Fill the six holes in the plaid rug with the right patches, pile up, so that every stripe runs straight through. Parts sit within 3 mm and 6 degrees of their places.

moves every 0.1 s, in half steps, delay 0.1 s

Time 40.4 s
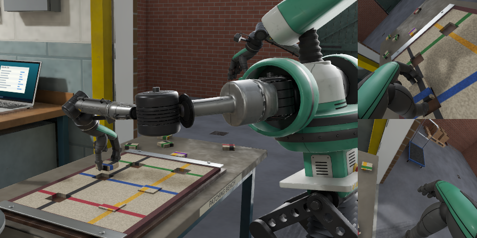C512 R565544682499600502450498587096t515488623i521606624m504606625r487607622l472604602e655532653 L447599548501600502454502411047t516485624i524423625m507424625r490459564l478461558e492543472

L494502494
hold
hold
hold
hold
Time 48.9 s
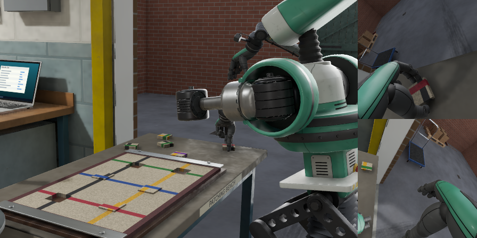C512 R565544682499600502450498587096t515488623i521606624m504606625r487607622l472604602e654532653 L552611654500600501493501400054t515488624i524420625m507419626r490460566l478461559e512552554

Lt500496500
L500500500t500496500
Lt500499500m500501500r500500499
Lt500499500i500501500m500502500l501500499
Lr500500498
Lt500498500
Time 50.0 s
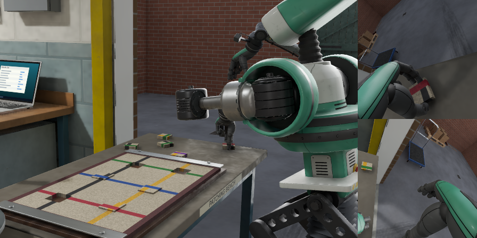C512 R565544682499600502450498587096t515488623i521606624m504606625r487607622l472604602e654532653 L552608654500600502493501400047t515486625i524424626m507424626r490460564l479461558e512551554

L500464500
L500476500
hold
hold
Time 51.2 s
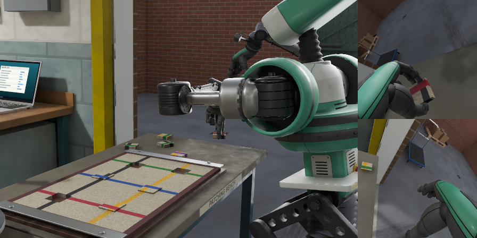C512 R565544682499600502450498587096t515488623i521606624m504606625r487607622l472604602e655532653 L537594637500600502489502401047t515486625i524424626m507424626r490460564l479461558e496545536

L424496413498508499500e454498400
L424500411498508499500e463500397
L424502411498508499500e471500397
L424500411500506500500e480498396
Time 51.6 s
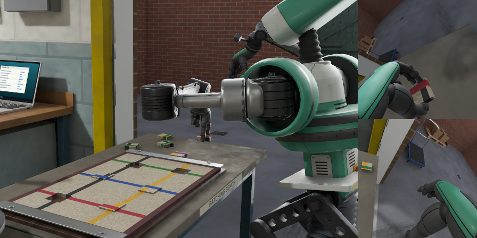C512 R565544682499600502450498587096t515488623i521606624m504606625r487607622l472604602e655532653 L521593619500600502484502401047t515486625i524424626m507424626r490460564l479461558e488545515

L424502411500506500500
L426500412498508499500
L426502412498508499500
L426500414497508501500
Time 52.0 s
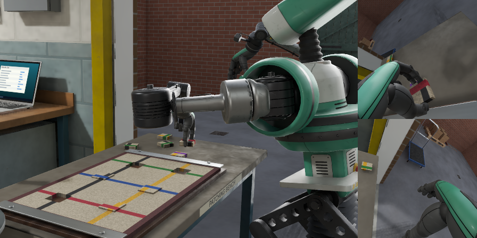C512 R565544682499600502450498587096t515488623i521606624m504606625r487607622l472604602e655532653 L506593601500600502479503402047t515486625i524424626m507424626r490460564l479461558e486545494

L424500413498506499500
L426500414498506499500e517490419
L426500412498506499500
L426500414500508500500
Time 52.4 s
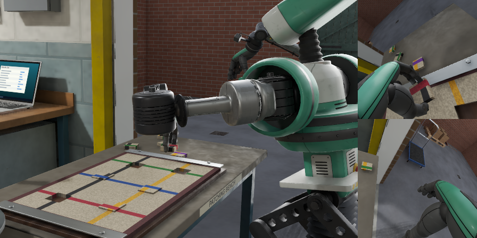C512 R565544682499600502450498587096t515488623i521606624m504606625r487607622l472604602e654532653 L490593582501600502475502403047t515486625i524424626m507424626r490460564l479461558e490544476

L424500413500508500500
L426500414498508499500
L426500412497506501500
L426500414497506501500
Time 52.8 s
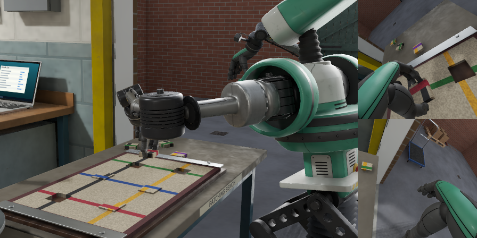C512 R565544682499600502450498587096t515488623i521606624m504606625r487607622l472604602e654532653 L475593564500600502470502405047t515486625i524424626m507424626r490460564l479461558e495543464

L426500414500506500500
L426500414500508500500
L426500412498508499500
L426500412498508499500
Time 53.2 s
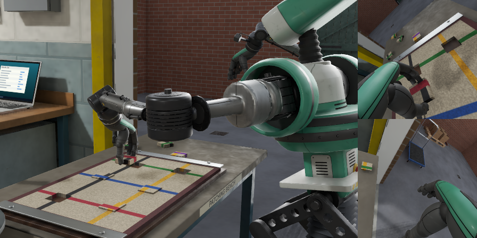C512 R565544682499600502450498587096t515488623i521606624m504606625r487607622l472604602e654532653 L459593546501600502465502406047t515486625i524424626m507424626r490460564l479461558e498542459

L428500414500506500500e501490496
L428500414500506500500e499494502
L426500414497506501500t501498500e492500512
L426508414497508501500
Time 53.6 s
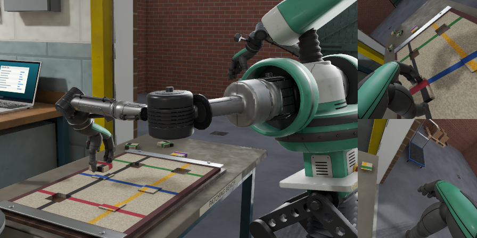C512 R565544682499600502450498587096t515488623i521606624m504606625r487607622l472604602e655532653 L444593528501600502461502408047t515486625i524424626m507424626r490460564l479461558e498541459

L427512416
L431520422500506500500t500498500
L440526429498506499500
L451526445498506499500
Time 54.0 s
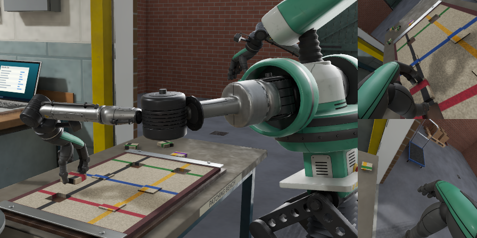C512 R565544682499600502450498587096t515488623i521606624m504606625r487607622l472604602e655532653 L429597511501600503457503410047t515486625i524424626m507424626r490460564l479461558e493544467

L465520461
L482512479
hold
L500500500
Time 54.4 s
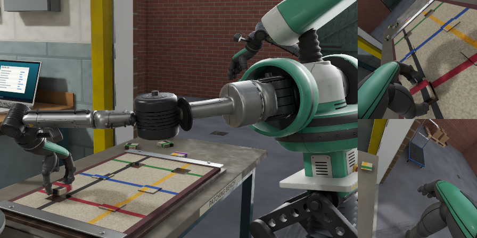C512 R565544682499600502450498587096t515488623i521606624m504606625r487607622l472604602e654532653 L425600505501600502456503410047t515486625i524424626m507424626r490460564l479461558e491545474

hold
hold
L499506502
L497514501t499499500
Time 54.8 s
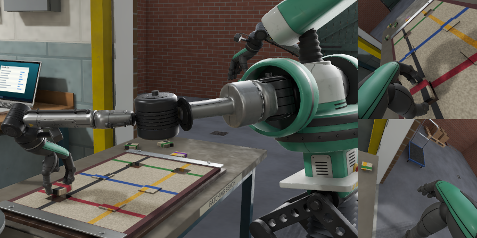C512 R565544682499600502450498587096t515488623i521606624m504606625r487607622l472604602e654532653 L425600505501600502456502410047t515486625i524424626m507424626r490460564l479461558e491545474

L499518502
L500518500
L500514500t500498500
L500510500
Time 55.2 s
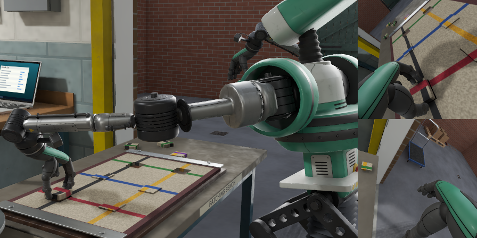C512 R565544682499600502450498587096t515488623i521606624m504606625r487607622l472604602e654532653 L424604506501600502456502410047t514486625i524424626m507424626r490460564l479461558e490547476

L500506500
Lt501498500
hold
hold
Lt500499500i499500500
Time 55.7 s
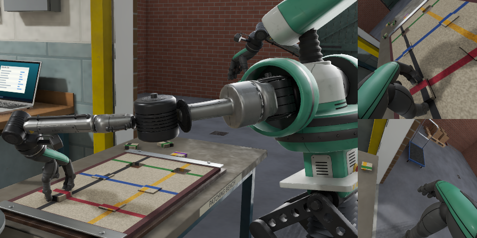C512 R565544682499600502450498587096t515488623i521606624m504606625r487607622l472604602e654532653 L424604506501600501456502410047t515486625i524424626m507424626r490460564l479461558e490547476

Lt499500500i500501500
L500500500t500501500i500499500m500499500
Lt500502500i500498500m500498500
Lt500503500i500497500m500497500
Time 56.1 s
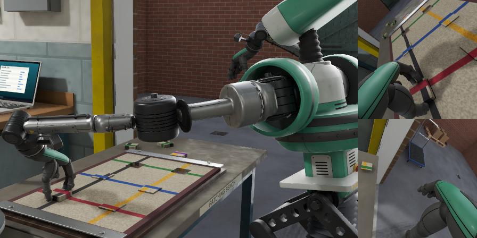C512 R565544682499600502450498587096t515488623i521606624m504606625r487607622l472604602e654532653 L424604506501600501456502410049t515486625i524423626m507423626r490460564l479461558e490547476

Lt500504500i500497500m500497500
Lt500508500i500493500m500493500r500500501
Lt500508500l500500501
Lr500500501
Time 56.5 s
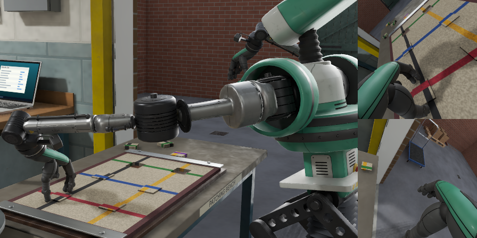C512 R565544682499600502450498587096t515488623i521606624m504606625r487607622l472604602e654532653 L424604506501600502456502410062t515493625i524416626m507416626r490460565l479461559e490547476

hold
Lr500500501
Lt500501499
Lt500500499
Lt500498500
L500496500t500496501
L501492498
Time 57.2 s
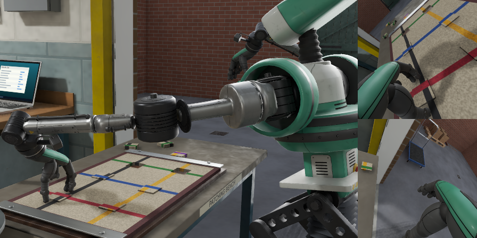C512 R565544682499600502450498587096t515488623i521606624m504606625r487607622l472604602e654532653 L424604506501600502456502410065t515495624i524415626m507415626r490460566l479461559e490547476

L501484498
L500476500t500499500
L501476503
L502486501
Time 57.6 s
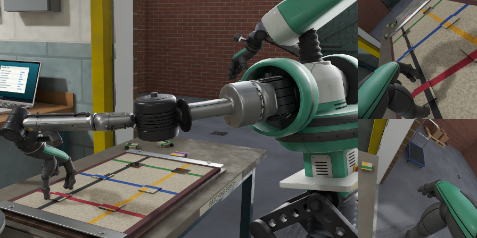C512 R565544682499600502450498587096t515488623i521606624m504606625r487607622l472604602e654532653 L424601506501600502456502410062t515492625i524415626m507415626r490460566l479461559e490546475

hold
hold
L500500500
L503496510
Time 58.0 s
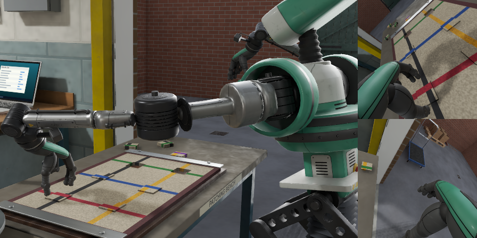C512 R565544682499600502450498587096t515488623i521606624m504606625r487607622l472604602e654532653 L424600506501600502456502410062t515492625i524415626m507415626r490460566l479461559e490545475

L510488527500496500500
L520480547500490500500e515486463
L528474567500486500500
L536474582500482500500
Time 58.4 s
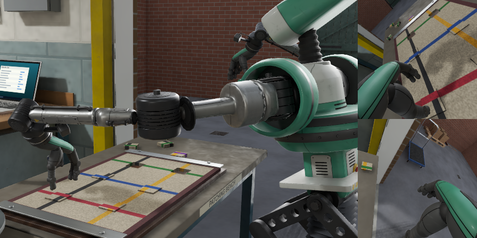C512 R565544682499600502450498587096t515488623i521606624m504606625r487607622l472604602e654532653 L428597515501600501461502408062t515492625i524415626m507415626r490460566l479461559e493543469

L539476596500480500500
L542484601502478501500
L543492603502478501500
L544498601500478500500
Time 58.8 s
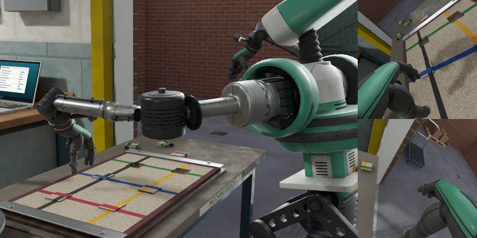C512 R565544682499600502450498587096t515488623i521606624m504606625r487607622l472604602e654532653 L436593535500600501476501403062t515492625i524415626m507415626r490460566l479461559e494543465

L543500603500478500500
L541498603502478501500e492496516
L541498603502478501500e487494525
L543498603502478501500
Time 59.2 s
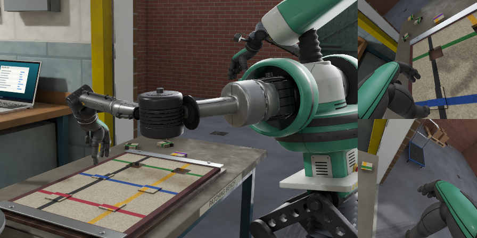C512 R565544682499600502450498587096t515488623i521606624m504606625r487607622l472604602e654532653 L445593557500600501491501400062t515492625i524415626m507415626r490460566l479461559e493542469

L544502601502478501500
L541498603502478501500
L543498603500478500500
L544498601500478500500e481494561
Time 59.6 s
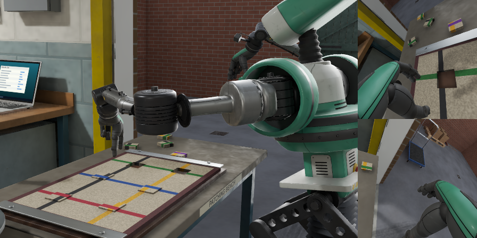C512 R565544682499600502450498587096t515488623i521606624m504606625r487607622l472604602e654532653 L454593578500600501507501400062t515492625i524415626m507415626r490460566l479461559e489543479

L544498601502478501500
L541498603502478501500
L543500603500478500500
L543498603500478500500
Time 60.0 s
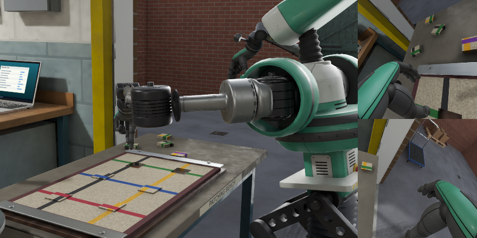C512 R565544682499600502450498587096t515488623i521606624m504606625r487607622l472604602e654532653 L463593600500600501522501402062t515492625i524415626m507415626r490460566l479461559e486542494

L544498601502478501500e499490590
L544498601502478501500
L542498601502478501500
L542502601500476500500
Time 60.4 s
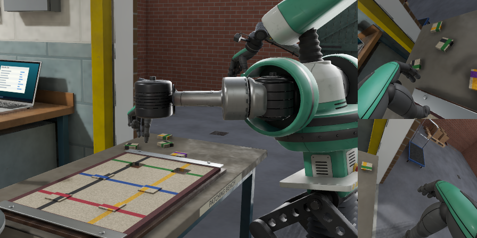C512 R565544682499600502450498587096t515488623i521606624m504606625r487607622l472604602e655532653 L472593621500600502537502407062t515492625i524415626m507415626r490460566l479461559e487541514

L543500603500476500500
L543504603500478500500e541496609
L542514601501478503500e552498608
L539524596501480503500e560506603
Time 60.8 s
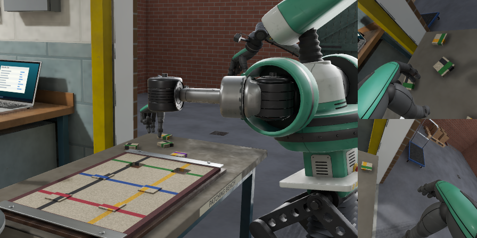C512 R565544682499600502450498587096t515488623i521606624m504606625r487607622l472604602e654532653 L481595643499600501552501414062t515492625i524415626m507415626r490460566l479461559e496541536

L536532586500482500500
L531534572500484500500
L523528556502486501500
L514520534
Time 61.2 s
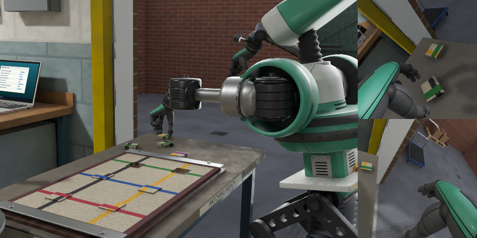C512 R565544682499600502450498587096t515488623i521606624m504606625r487607622l472604602e654532653 L488601659499600501561501421062t515492625i524415626m507415626r490460566l479461559e510544554

L504508514
L499502502500498500500
hold
hold
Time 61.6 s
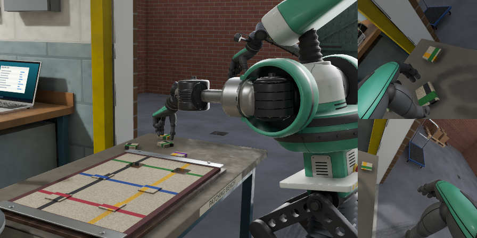C512 R565544682499600502450498587096t515488623i521606624m504606625r487607622l472604602e654532653 L488602660499600501562501422062t515492625i524415626m507415626r490460566l479461559e513545556

L498510499
L496522499
L497528497
L498526499
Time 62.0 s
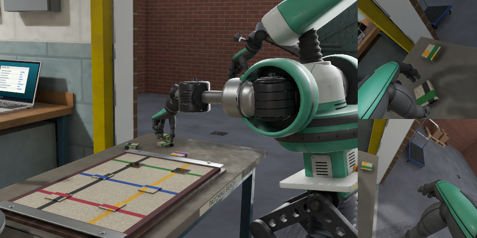C512 R565544682499600502450498587096t515488623i521606624m504606625r487607622l472604602e654532653 L488606660499600501562501422062t515492625i524415626m507415626r490460566l479461559e514547557

L498522499
L500520500
L500516500
L500512500
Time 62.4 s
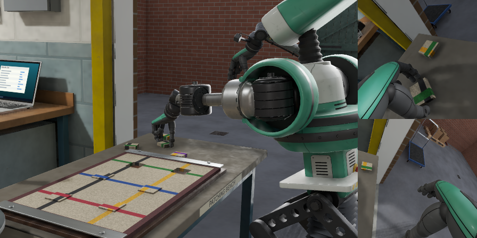C512 R565544682499600502450498587096t515488623i521606624m504606625r487607622l472604602e654532653 L488610660499600501562501422062t515492625i524415626m507415626r490460566l479461559e515549557

hold
L499506497500498500500
hold
hold
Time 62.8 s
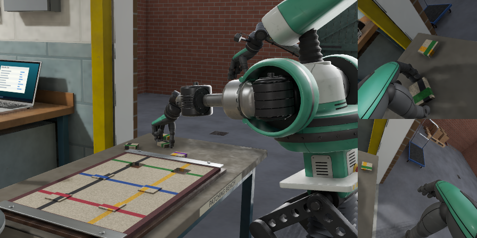C512 R565544682499600502450498587096t515488623i521606624m504606625r487607622l472604602e654532653 L487610660499600501563501422062t515491625i524415626m507415626r490460566l479461559e515549557

L500502500t500499500i500502500m500503500
L500500500t500497500i500505500m500505500
Lm500506500
Lt500496500i500505500m500506500
Li500504500
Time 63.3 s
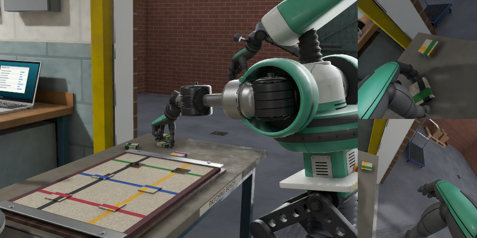C512 R565544682499600502450498587096t515488623i521606624m504606625r487607622l472604602e654532653 L488610660499600501563501422054t515490625i524420626m507421626r490460566l479461559e515549557

Lt500496500
Lt500496500
Lt500496500
Lt500499500i500501500
L500500500t500499500r500500499l500500499
L500496500
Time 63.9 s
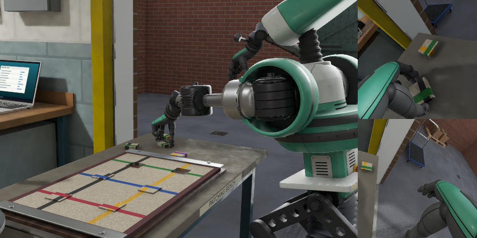C512 R565544682499600502450498587096t515488623i521606624m504606625r487607622l472604602e654532653 L488610660499600501563501422049t515487625i524423626m507423626r490460566l479461559e515549557

L500490500r500500498
L500482500t500498500
L500474500
L500466500i500502500m500503500
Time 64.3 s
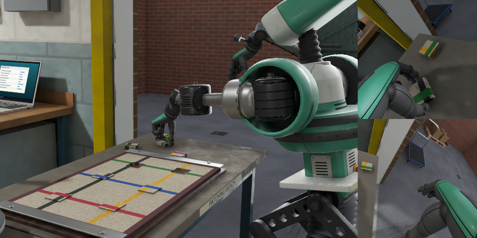C512 R565544682499600502450498587096t515488623i521606624m504606625r487607622l472604602e654532653 L487608660499600501563501422048t515486625i524423626m507423626r491460564l479461558e514548557

L500464500
L501476498m500503499
hold
hold
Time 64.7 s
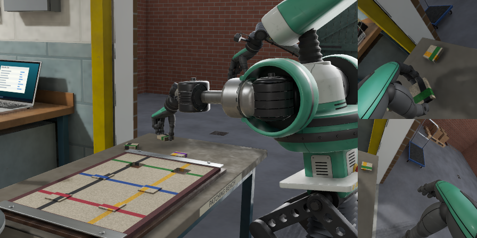C512 R565544682499600502450498587096t515488623i521606624m504606625r487607622l472604602e654532653 L487602660499600501563501422047t515487625i524425626m507425626r491460564l479461558e513546556

Lm500501500
Lt500499500
L499494491500494500500e492488493
L494486479500486500500r500500501
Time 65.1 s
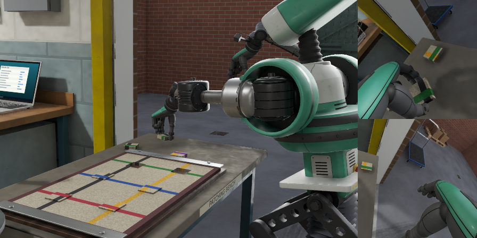C512 R565544682499600502450498587096t515488623i521606624m504606625r487607622l472604602e654532653 L487602660499600501563501423047t515487625i524425626m507425626r491460564l479461558e513545556

L491480465500476500500
L489478456500470500500
L487474451500466500500
L488474447500464500500
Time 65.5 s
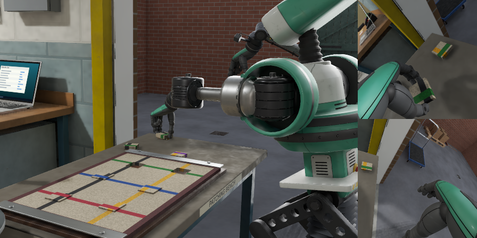C512 R565544682499600502450498587096t515488623i521606624m504606625r487607622l472604602e654532653 L485598653499600501576502435047t515487625i524425626m507425626r491460565l479461558e506541550

L489478446500464500500
L487484445498462499500
L484486446498462499500e486484480
L486490447498462499500e486484478
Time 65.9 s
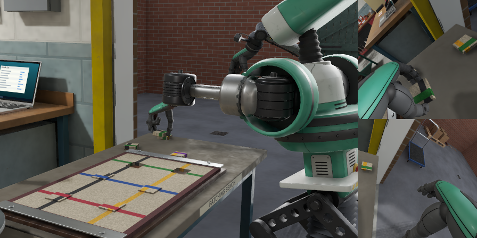C512 R565544682499600502450498587096t515488623i521606624m504606625r487607622l472604602e655532653 L483594641498600501591502458047t515487625i524425626m507425626r491460565l479461558e501538544

L487494445498462499500
L489498446498462499500
L486498447498462499500
L486500447498462499500
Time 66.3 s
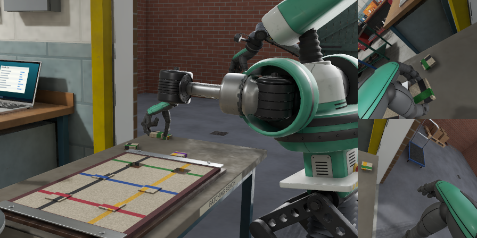C512 R565544682499600502450498587096t515488623i521606624m504606625r487607622l472604602e655532653 L480593630498600501599502484047t515487625i524425626m507425626r491460565l479461558e498537540

L487500445500462500500
L487498445500464500500
L486500447498464499500e491496484
L486500447498462499500
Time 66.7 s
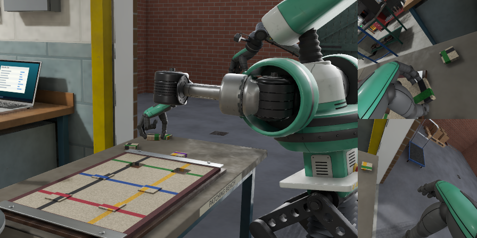C512 R565544682499600502450498587096t515488623i521606624m504606625r487607622l472604602e654532653 L477593619498600500599502511047t515487625i524425626m507425626r491460565l479461558e496537536

L486500447498462499500
L486500447500462500500
L487500445500462500500
L487500445498464499500e491492482
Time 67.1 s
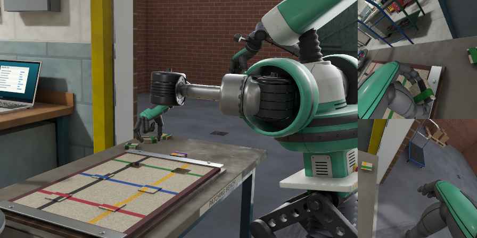C512 R565544682499600502450498587096t515488623i521606624m504606625r487607622l472604602e654532653 L474593608498600500593502538047t515487625i524425626m507425626r491460565l479461558e494538532

L486502447498464499500e492482480
L486504447500462500500e493478483
L486508447500462500500e493482478
L486508447498462499500e494484481
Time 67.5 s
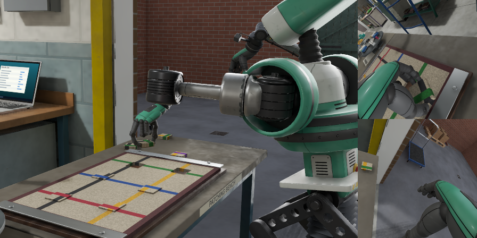C512 R565544682499600502450498587096t515488623i521606624m504606625r487607622l472604602e655532653 L471594596498600499579502561047t515487625i524425626m507425626r491460565l479461558e492534528

L487512445499462497500e492488480
L486514447501464498500e493486478
L488516449500466500500e494486481
L488514454500468500500e496484486
